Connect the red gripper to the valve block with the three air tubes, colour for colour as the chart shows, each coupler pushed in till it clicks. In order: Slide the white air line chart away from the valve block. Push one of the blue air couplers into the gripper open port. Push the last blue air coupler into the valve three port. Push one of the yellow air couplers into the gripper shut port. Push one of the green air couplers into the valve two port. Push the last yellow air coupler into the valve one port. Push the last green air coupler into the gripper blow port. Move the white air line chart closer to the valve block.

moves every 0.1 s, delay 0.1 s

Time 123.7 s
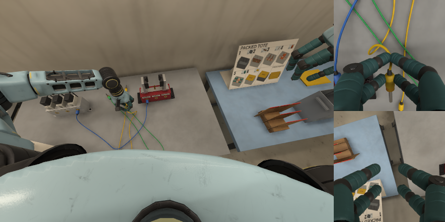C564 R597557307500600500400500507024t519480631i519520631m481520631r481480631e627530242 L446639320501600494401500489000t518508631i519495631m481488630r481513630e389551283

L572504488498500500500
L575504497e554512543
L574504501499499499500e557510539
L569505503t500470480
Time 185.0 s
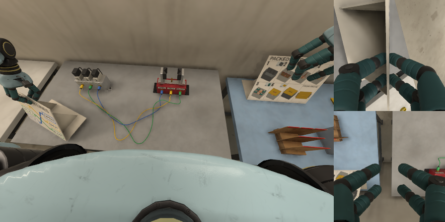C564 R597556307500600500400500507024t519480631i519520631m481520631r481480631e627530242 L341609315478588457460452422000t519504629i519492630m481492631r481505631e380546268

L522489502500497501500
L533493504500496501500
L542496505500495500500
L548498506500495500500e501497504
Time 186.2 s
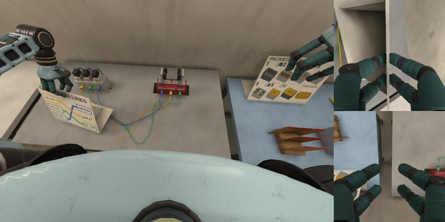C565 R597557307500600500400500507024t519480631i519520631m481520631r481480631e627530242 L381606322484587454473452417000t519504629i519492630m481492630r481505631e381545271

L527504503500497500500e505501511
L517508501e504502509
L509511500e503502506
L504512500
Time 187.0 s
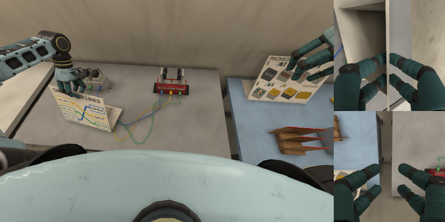C565 R597557307500600500400500507024t519480631i519520631m481520631r481480631e627530242 L390612323486587453475451416000t519504629i519492630m481492630r481505631e383546275

L501510499
hold
Lt500476484r500461467
hold
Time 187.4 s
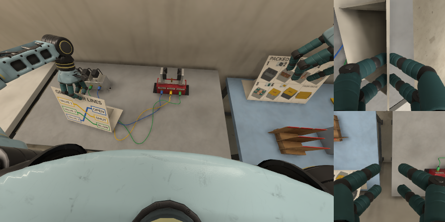C564 R597557307500600500400500507024t519480631i519520631m481520631r481480631e627530242 L390615323486587454476451416000t519504629i519492630m481493630r481505631e384547276

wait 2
Lt500487493i500523487m500523486r500477487
Lt500499500i500499500m500499500r500499500
L500500499t500502500i500498500m500498500r500502500
Lt500504500i500496500m500496500r500504500
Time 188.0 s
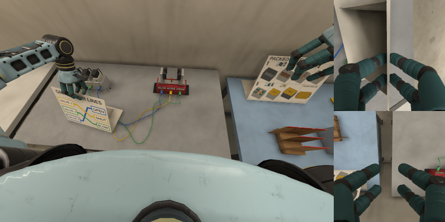C564 R597557307500600500400500507024t519480631i519520631m481520631r481480631e626530242 L390615324486587454476451416000t519506630i519491631m481491631r481506631e384547276

L500500500t500510500i500490500m500490500r500512499
L501498500t500517500i500485500m500485500r500518499
L502491503i500489500m500489500r500514499
L503484506t500507501r500507500
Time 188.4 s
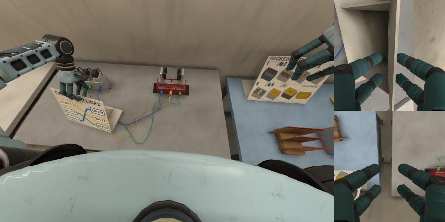C565 R597557307500600500400500507024t519480631i519520631m481520631r481480631e627530242 L391615324486587453475451416023t519520630i519480631m481480631r481520631e384547276

L504476511
L504469512
L501463504
L498460491
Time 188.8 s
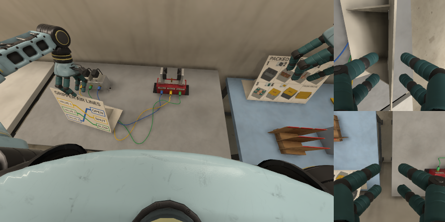C565 R597557307500600500400500507024t519480631i519520631m481520631r481480631e627530242 L392607327486588454475452416030t519523631i519477631m481477631r481524631e385545278

L493459476e488487478
L489459464e485480469
L489466463e486478468
L492474468e490480473
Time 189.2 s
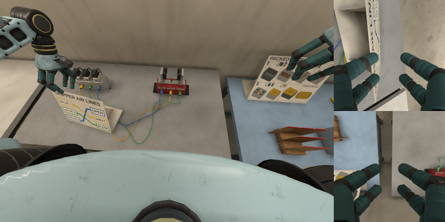C565 R597556307500600500400500507024t519480631i519520631m481520631r481480631e627530242 L389593320485588455475452416030t519523631i519477631m481477631r481524631e381540272

L495485479498499499500e495486484
hold
hold
L500499498
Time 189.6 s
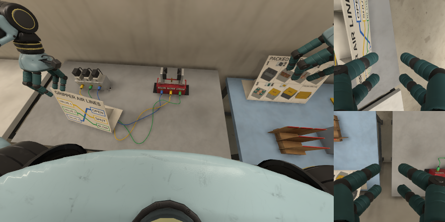C564 R597557307500600500400500507024t519480631i519520631m481520631r481480631e627530242 L388588314486588454475452416030t519523631i519477631m481477631r481524631e379536265

hold
hold
hold
hold
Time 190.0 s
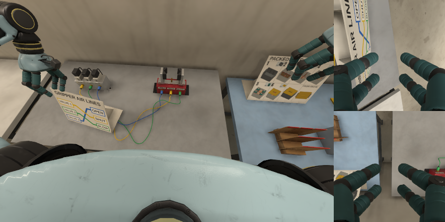C564 R597557307500600500400500507024t519480631i519520631m481520631r481480631e627530242 L388588314486587453476451416030t519523631i519477631m481477631r481524631e379535265

hold
hold
hold
hold
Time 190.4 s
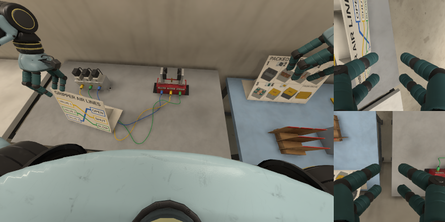C564 R597557307500600500400500507024t519480631i519520631m481520631r481480631e627530242 L388588314486587453476451416030t519523631i519477631m481477631r481524631e379535265

hold
hold
hold
hold
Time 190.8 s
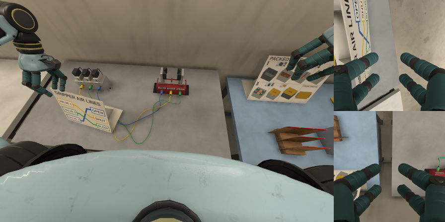C564 R597557307500600500400500507024t519480631i519520631m481520631r481480631e627530242 L388588314486587453476451416030t519523631i519477631m481477631r481524631e379535265

done
